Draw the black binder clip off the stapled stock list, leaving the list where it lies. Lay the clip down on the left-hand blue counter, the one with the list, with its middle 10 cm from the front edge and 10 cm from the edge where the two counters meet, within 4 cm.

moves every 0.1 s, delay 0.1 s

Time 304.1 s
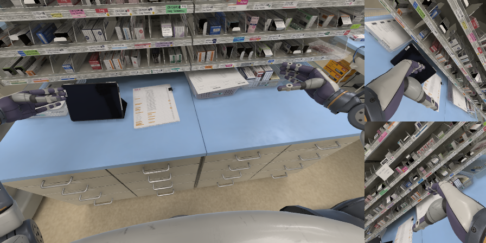C552 R583571352412518544543490590096t515488623i521606624m504606625r487607622l472604602e623600234 L399579340583523551555462426096t515512623i521394624m504394625r487393622l472396602e395620244

hold
B500500494
B500500479
B500500461
B500500452
B500500455
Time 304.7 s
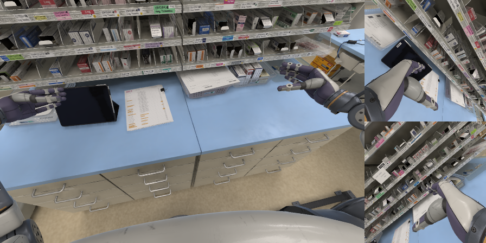C552 R583571352412518544543490590096t515488623i521606624m504606625r487607622l472604602e623600234 L399579340583523551555462426096t515512623i521394624m504394625r487393622l472396602e395620244

B500500469
B500500487
hold
hold
hold
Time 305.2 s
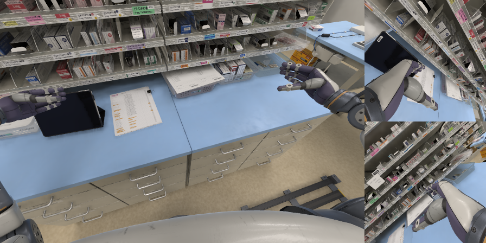C552 R583571352412518544543490590096t515488623i521606624m504606625r487607622l472604602e623600234 L399579340583523551555462426096t515512623i521394624m504394625r487393622l472396602e395620244

hold
hold
hold
R498499501500500503500
R496497502499499507500
R493495503498499511500
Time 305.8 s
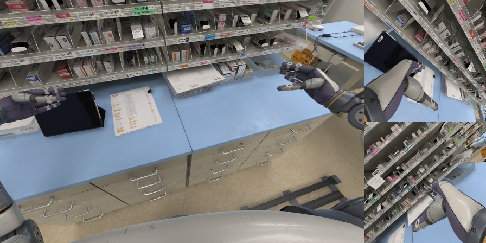C552 R582571353412516544543491590096t515488623i521606624m504606625r487607622l472604602e623601235 L399579340583523551556462426096t515512623i521394624m504394625r487393622l472396602e395620244

R491493504498499514500
R488491504497498519500
R487489505497497523500e497505508
R486487506495496527500
R485486507494495531500
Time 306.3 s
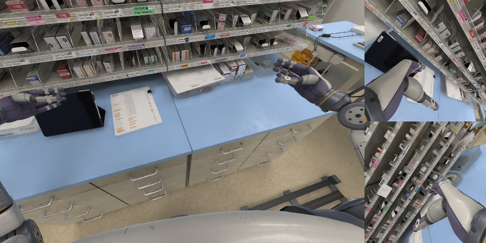C552 R577565355409489541540509591096t515488623i521606624m504606625r487607622l472604602e622603239 L399579340583523551556462426096t515512623i521394624m504394625r487393622l472396602e395620244

R484485508493494534500
R484485509491493538500
R485485510489491540500
R485486511488489543500
R485488512487488545500
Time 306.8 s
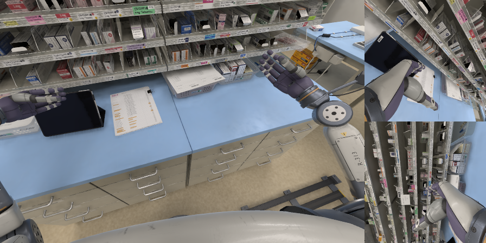C552 R570556359425445536516538591096t515488623i521606624m504606625r487607622l472604602e619607245 L399579340583523551556462426096t515512623i521394624m504394625r487393622l472396602e395620244

R485491514485486546500
R484494515483484547500
R483498516482483549500
R480502517480482549500
R477506517479480549500e491502526
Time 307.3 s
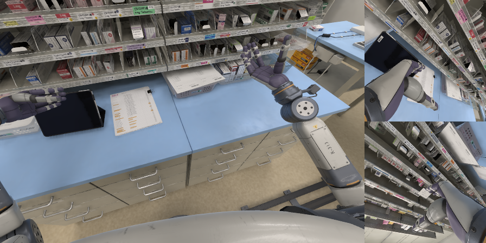C552 R564551366478413544454549574096t515488623i521606624m504606625r487607622l472604602e615610256 L399579340583523551556462426096t515512623i521394624m504394625r487393622l472396602e394620244

R473509517478479548500e492500526
R470513516477479549500e491500527
R466517515476479548500e490498527
R462520513475480546500e491496527
R458523510474480546500e490495527
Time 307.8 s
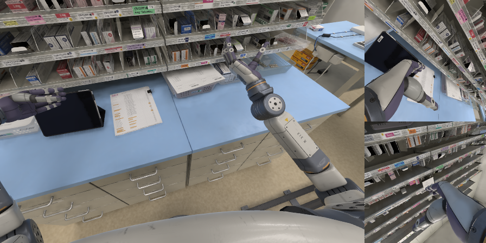C552 R551557376525441576407505535096t515488623i521606624m504606625r487607622l472604602e610611270 L399579340583523551556462426096t515512623i521394624m504394625r487393622l472396602e394620244

R456525507473481544500e491494527
R456526503473483541500e491493526
R456526500473485539500e492491526
R457526496473488537500e492490525
R458526493473490534500e492489524
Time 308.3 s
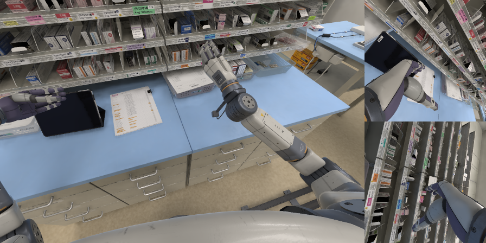C552 R527574380518509598422441520096t515488623i521606624m504606625r487607622l472604602e603607286 L399579340583523551556462426096t515512623i521394624m504394625r487393622l472396602e394620244

R461526491474491532500e492489522
R465525489475494529500e493488520
R469525488476496526500e493488520
R473523487478498523500e494488518
R477523487479500520500e494488517
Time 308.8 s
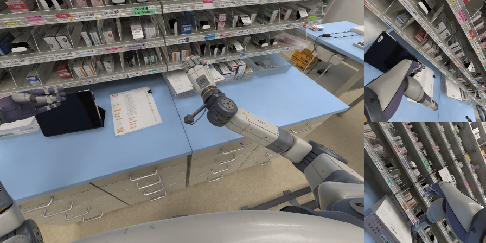C552 R509587375492550586453422541096t515488623i521606624m504606625r487607622l472604602e600603295 L399579340583523551556462426096t515512623i521394624m504394625r487393622l472396602e395620244

R481520488481501517500e494488515
R485519489482502516500e495489513
R488517490485503513500e496490512
R491515491487503511500e496491510
R493513492489503509500e497491509
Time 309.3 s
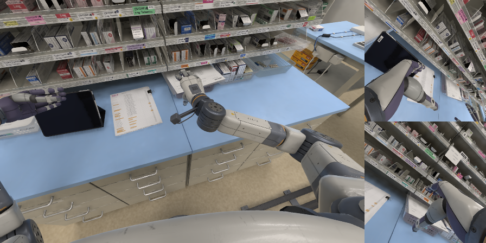C552 R498600368474571565480430568096t515488623i521606624m504606625r487607622l472604602e597597303 L399579340583523551556462426096t515512623i521394624m504394625r487393622l472396602e395620244

R495510494491503507500e497493507
R497508495493503505500e497495506
R498506496495502503500e498496504
R499503498497501502500e499497502
hold
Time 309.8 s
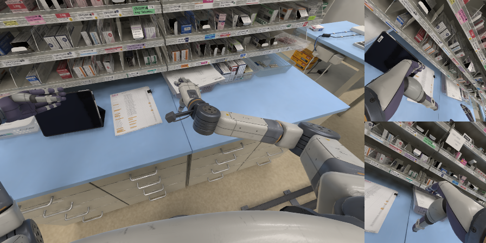C552 R496604365469576557490438578096t515488623i521606624m504606625r487607622l472604602e596594306 L399579340583523551556462426096t515512623i521394624m504394625r487393622l472396602e395620244

hold
hold
Rt502501500i500501499
Rt527518502i501506497m500506499r500502499
Rt554548492i503523488m500519496r499511496l498503498
Rt557576473i504530481m500534487r497525488l495507495
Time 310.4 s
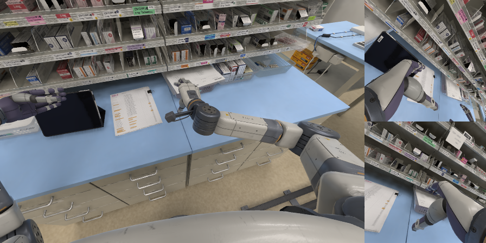C552 R496605365469576556491438578096t530496625i522609623m504610625r487608621l472604602e596594306 L399579340583523551556462426096t515512623i521394624m504394625r487393622l472396602e395620244

Rt526589455i504527480m500534484r496529483l491514488
Rt490574457m501527482r497520487l490515486
Rt479544472r498510492l493513488
Rt488516488i500499500m500506494r499505495l496506494
Rt495499502i495483514m499486511r499498501
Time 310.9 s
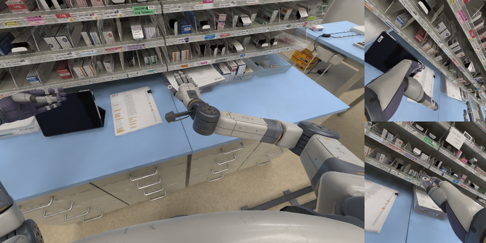C552 R496605365469576556491438578030t562601575i526640601m505652604r483639604l462619590e596594306 L399579340583523551555462426096t515512623i521394624m504394625r487393622l472396602e395620244

Rt495482512i491452526m499442522r501468516l501485510
Rt485468514i491424523m501403497r505419507l508446514
Rt473457506i496426510m502411463r507407468l515423488
Rt469459495i501451498m502450450r505436448l514437461
Rt477472493i501481496r503479456l512472458
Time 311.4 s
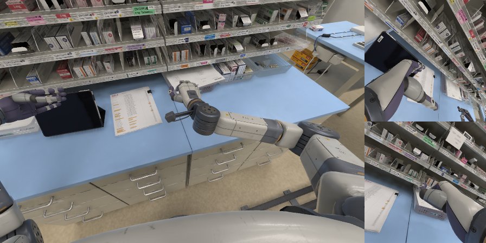C552 R496605365469576556491438578000t540566587i516559627m505549595r489548596l468551594e596594306 L399579340583523551556462426096t515512623i521394624m504394625r487393622l472396602e395620244

Rt489488495i500495499l505496477
Rt496497499i500495499m500499497
Rt497498499i500498500l500500498
Rt498498499 Li499500500m500513500r500505501
Li496500500m500539491r500528499l501515506
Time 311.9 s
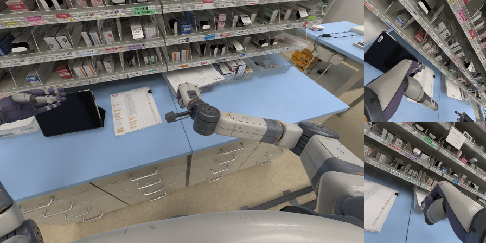C552 R496605365469576556491438578000t523546581i517548625m506543575r490541566l478538560e596594306 L399579340583523551556462426096t515512623i521394624m504394625r487393622l472396602e395620244

Li495500500m501557468r501560478l505546502
Li495500500m502547453r502559452l507563478
Lm502524459r504535447l506548454
Ll503521458
Ll501502479
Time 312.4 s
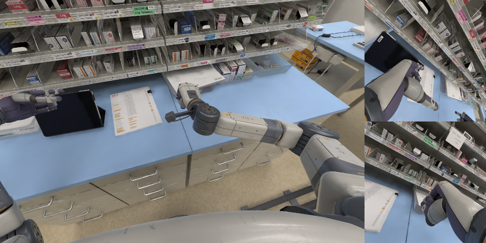C552 R496605365469576556491438578000t521545580i517547624m506543575r490541566l478539560e596594306 L399579340583523551556462426072t515512623i515395624m506456581r490460579l478460584e395620244

Lr500500498l500498494
Lr500500499l500499497
R499501502 L503500504t500491502i500515502l501499497
R494504505 L510499513500501502500t500488502i500517502l501500498
R489506510 L518499524501501504500t500488501i500515501
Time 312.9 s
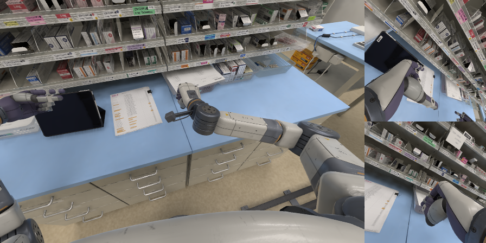C552 R495605366469576556491438578000t521545580i517547624m506543575r490541566l478539560e595595306 L401579343583524550556462426059t515505625i515407626m506457575r490460566l479461560e395620246

R484509515500499501500 L527502534502502507500t500489500i500511500
R480510519500499502500 L534507539502503510500t500491500i500510500
R479512519500499502500e481504508 L537512540502503512500t500490500i500511500
R480512518500499502500 L537517538503503513500t500490500i500511500
R480512518500498502500 L536522536504504513500t500491500i500505500
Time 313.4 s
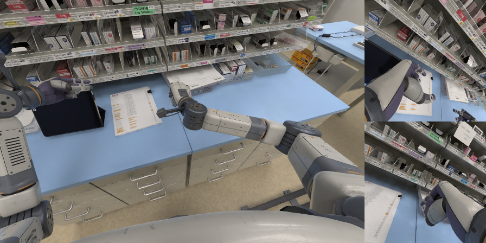C552 R485611374466576556491438578000t521545580i517547624m506543575r490541566l478539560e586597309 L417584361580536547557475422035t515490625i515424626m506457575r490460566l479461560e399618258

R480513518500498502500 L535525535504504514500t500491500i500506500
R480514518500498502500 L535529534503504515500t500491500i500504500
R480515517500498503500 L534532532503504515500t500499499i500506499
R481515517500498503500 L532534531503504515500t501483496i502521495m500500498r500500498l500500498
R482516517500499502500e480503504 L531536530504504514500t500497499i500504499m500499500r500501500l500500499
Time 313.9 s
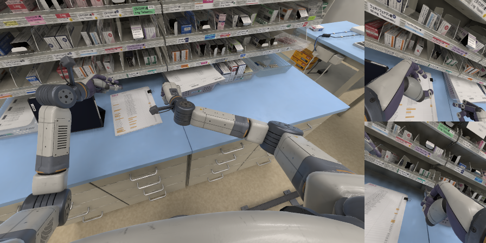C552 R475618383461574554491438578000t521545580i517547624m506543575r490541566l478539560e575600311 L435599378573553544554494416018t515479624i515434625m506457574r490460566l479461559e407619267

R482517517500499502500 L529537531504504514500t501484497i502512497m500500498r500500498l500500499
R482518516500498502500 L526538531503504514500t499504501i499489502m500500501r500500501l500500501
R483519516 L524538532503504513500i499491502
R485519516500499502500 L522539533503503512500t499507502
R485521516 L518540535502502510500
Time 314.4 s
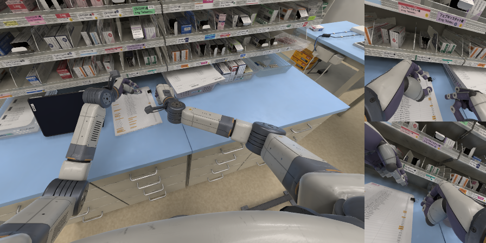C552 R467626391458574553490438578000t521545580i517547624m506543575r490541566l478539560e566602312 L447617392563566542548510413015t515474624i515432625m506457574r490460566l479461559e414618273

R487521515 L514537536502502507500e511487524
R489518512 L508530533e505483524
R492515509 L502523528e506483522
R494510507 L499515521500499500500
R497507504 L498509514
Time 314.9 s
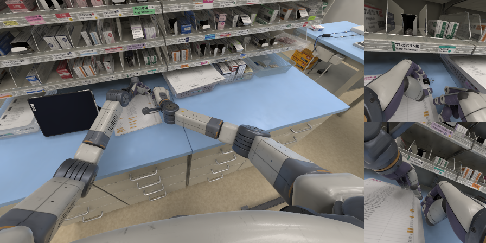C552 R461636398457573553491438578000t521545580i517547624m506543575r490541566l478539560e554605311 L452633410558570542544516412017t515476624i515431626m506457574r490460566l479461559e421610286

R499503502 L499504507
hold
hold
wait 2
R499505501
R499511501
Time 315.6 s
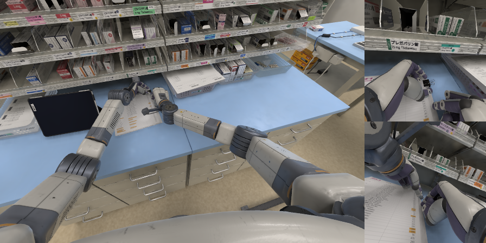C552 R460637398457573553491438578000t521545580i517547624m506543575r490541566l478539560e553605311 L451634412558570542545516412017t515476624i515431626m506457574r490460566l479461559e422609288

R499514500
R500514500i500498500
R500514501499500500500i500498500
R500512502i500498499
L499503503
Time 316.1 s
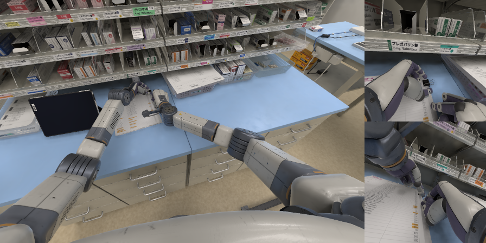C551 R460639399456572554491437577000t521545580i517550625m506543575r490541566l478539560e551607311 L451634412558570542545516412017t515476624i515431626m506457574r490460566l479461559e422609289

hold
Ri500499500
Ri500499500
hold
Ri501495498 L500502504499500500500t500494500i500505500
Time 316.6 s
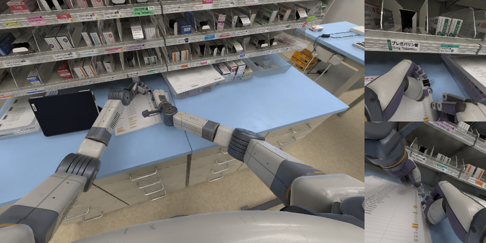C552 R460639399456572554491437577000t521545580i517551626m506543575r490541566l478539560e551607310 L451634412558570542545516412017t515476624i515431626m506457574r490460566l479461559e422609289

Ri501493498 L503503509498500500500
L506505514497500500500t500494500i500506500
Ri501492497 L506507516496500500500t500495500i500506500
L505509513496499500500t500496500i500506500
L503511509497499501500t500496500i500506500
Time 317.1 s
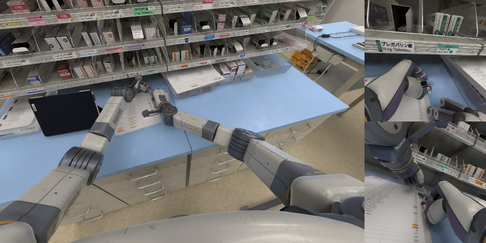C552 R460639399456572554491437577000t521545580i517550625m506543575r490541566l478539560e551607310 L453635416558571540545513412008t515469624i515437626m506457574r490460566l479461559e425605293

Ri501494498 L501511505497500501500t500495500i501506500
Ri501492497 L499508503498500500500t500495500i501506500
Ri502491497 Lt499500500i501506500
Ri501492497 Lt500495498i501506498
Lt501481493i503518492m500500498r500500498l500500498
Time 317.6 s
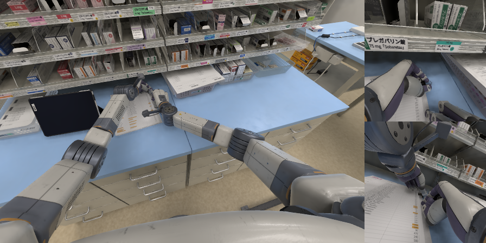C552 R460639399456572554491437577000t521545580i517551625m506543575r490541566l478539560e551607311 L454638418557573538545510411001t516466625i516444626m506457574r490460566l479461559e427603296

Ri501490496 Lt502468486i505529484m500500497r500500497l501500497
Ri502491497 Lt503463481i507533480m500500497
Li507532481m500500497r500500497l501499497
Ri502490496 Lt503465482i507532480m500500497r500500497
Ri501490496 L500504503m500500497l500500498
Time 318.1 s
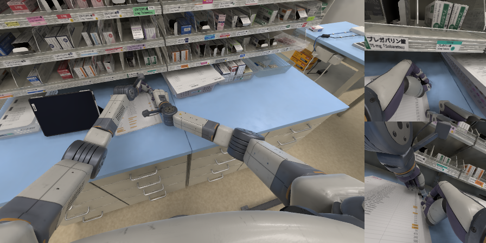C552 R460639399456572554491437577000t521545580i518550625m506543575r490541566l478539560e551607310 L454638418557573538546510412000t517463624i517447625m506457571r490460563l479461556e427603296

R500516501i501489496 Lm500500497r500500497l500500498
R502522500 L501506504
R503528499 L502507505m500500497r500499497l500499498
R503532500 L503511505t503469485i506526484m500500497l500499498
R504535501i502485494 L504513506t503470485m500500497
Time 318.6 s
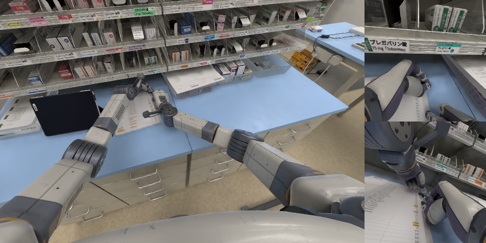C551 R460640400455571555492436576000t521545580i517553626m506543575r490541566l478539560e551608311 L454637419557572538546511412000t517460623i517451623m507456567r490460559l479460553e428602298

R504538501i502484494 L505513507t498501501i499495502m500500503r500500503l500501503
R505539503i503483494 L506514508t500488496i502508496m500500508r500500507l501502506
R505540504t499498501i504479493 L507514508t502475489i504521489m500500505r500500504l501501504
Ri504477492 L506516508t504467483i506530482m500499499r499499499l500499499
Rt499497501i503475491 L507516509m500500497l501499498
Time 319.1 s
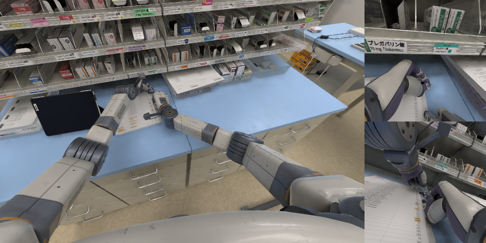C551 R460641400455570555491435576000t522547579i516559628m506543575r490541566l478539560e551609311 L455637420557572539546511412000t516460623i518449624m507457571r490460563l479461557e428601300

Rt498497501i502476491 L507516509m500500497l500499498
Rt498496501 Li506529481m500500497r500499497l500499498
Ri502472489
Rt499495502i505472490
Lm500499498r500499498l500499498
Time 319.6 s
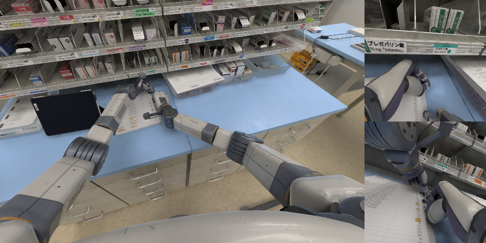C551 R460641400455571554491436576000t521547579i515560628m506543575r490541566l478539560e551609311 L455636420557572539546511412000t515459623i517450624m507456566r490458558l478459553e429601300

R505537506t499495502 L506516509t505470484i506527483
R504531507t499495502 L506514508t502484492i502513492m500500502r500500502l501501501
R503525508t499495502 L505512507t500506500i499492500m500503505r500501504l501502503
R502519509t499495502i505474490 L505510507t500516501i498481501m500500506r500502508l500502505
R501515509i505475490e498496503 L503508506t501519502m500500506l500501503
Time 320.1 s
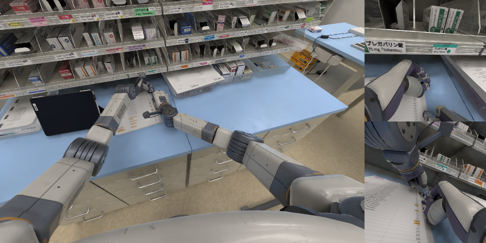C551 R460640400455571554491436577000t521543581i516554626m506543575r490541566l478539560e551608311 L455636420557573538545511411000t514460622i520448623m507457568r490458560l479460554e429601299

R501512508 L501506503t500520502i496487501m500499506r500501505
R501509506t500501499i505480491 L500503501t499515501l500500502
R500506504t501502499i504483492 L497497500t499503500i499499500
R500503502i504483492 L497497499t500497500l500500502
R499500501i504484492 L498497499t500495500
